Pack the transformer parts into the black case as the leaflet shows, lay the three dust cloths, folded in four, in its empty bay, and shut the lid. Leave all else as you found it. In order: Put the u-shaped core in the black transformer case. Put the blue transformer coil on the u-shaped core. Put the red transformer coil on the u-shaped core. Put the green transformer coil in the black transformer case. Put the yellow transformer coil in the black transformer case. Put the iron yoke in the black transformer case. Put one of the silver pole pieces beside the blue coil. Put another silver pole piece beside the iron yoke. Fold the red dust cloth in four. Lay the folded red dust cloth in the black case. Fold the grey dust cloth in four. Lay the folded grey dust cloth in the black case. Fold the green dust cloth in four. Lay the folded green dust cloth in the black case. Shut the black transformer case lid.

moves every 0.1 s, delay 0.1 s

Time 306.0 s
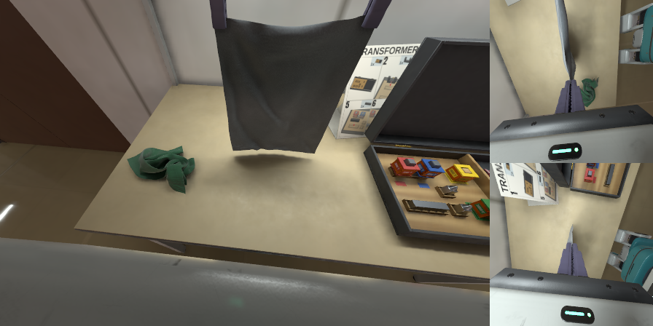C554 R553522341500600500490500401003e581486279 L487524347499600499490499401002e443487295 E506554

hold
hold
hold
hold
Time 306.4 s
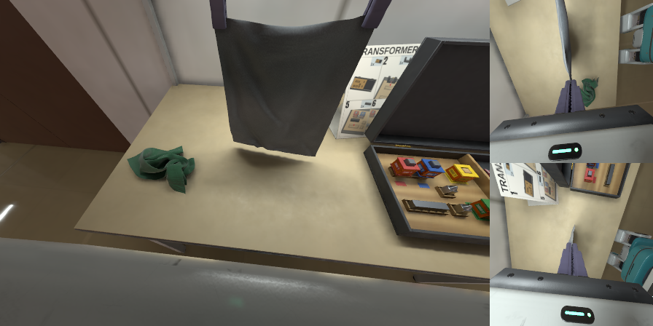C554 R553523341500600500490500401003e581486279 L487525347499600499490499401002e443487295 E506554

hold
hold
hold
hold
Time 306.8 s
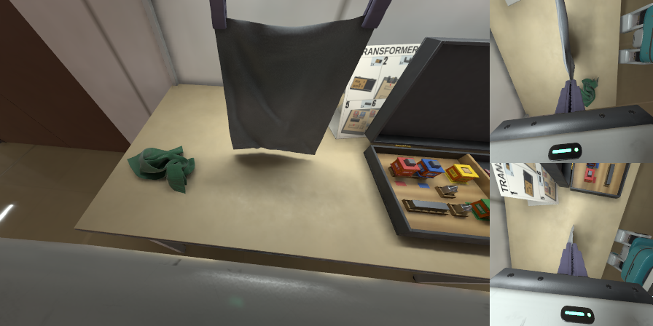C554 R553523341500600500490500401003e581486279 L487525347499600499490499401002e443487295 E506554

hold
hold
hold
hold
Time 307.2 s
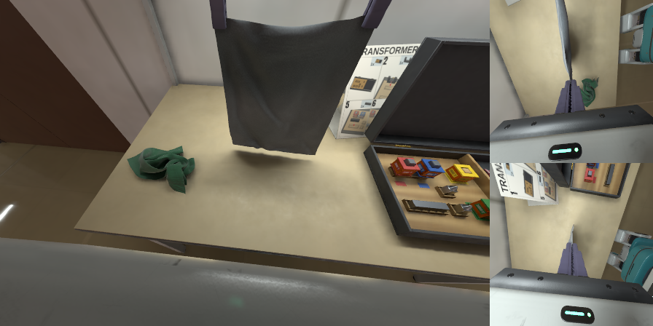C554 R553523341500600500490500401003e581486279 L487525347499600499490499401002e443487295 E506554

hold
hold
hold
hold
